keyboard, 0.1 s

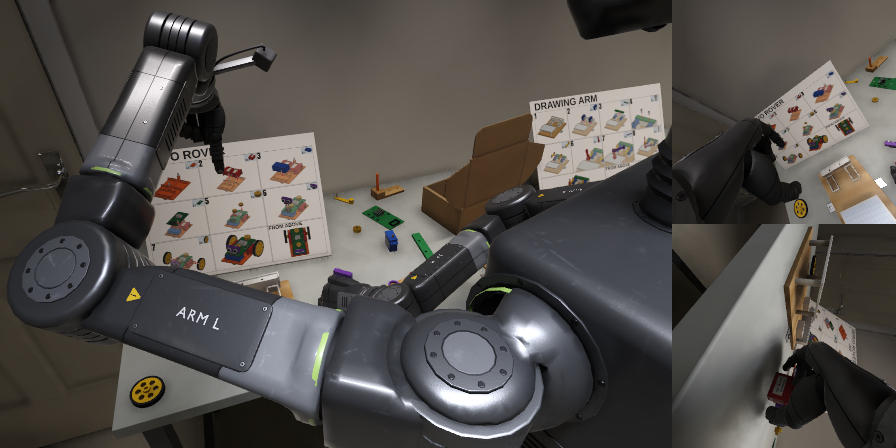R -11 650 654, 7 57 82, -100 0 8, 39, tips 15 9 125, 15 84 126, 6 44 74, -10 40 66, -22 39 60. L -212 307 651, -2 100 -1, 29 0 -96, 37, tips 15 -11 124, 15 -83 125, 6 -43 74, -10 -40 66, -21 -39 59. Base. Camera 667, -2 57 82, 100 4 0

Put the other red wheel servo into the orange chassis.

R> x2 thumb 0 2 0 index 0 -2 0
